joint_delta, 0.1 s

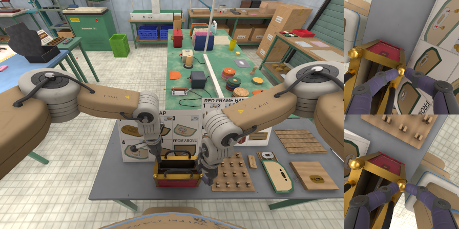R joints 90 8 -118 114 -64 -12 -11, 269 -122 165, 0 0 -100, -91 -42 0, 8, tips 0 -12 145, 0 12 145. L joints 86 0 -112 85 -68 -2 20, 352 70 165, 0 0 -100, 91 41 0, 8, tips 0 12 145, 0 -13 145. Torso joints 664. Base. Head 0 48. Camera 95 0 732, 67 0 -74, 0 -100 0

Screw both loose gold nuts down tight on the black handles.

R486508521499476494791492t500522488i500467480 L538485442515555537235492t500478488i500531482 T498 B500500500
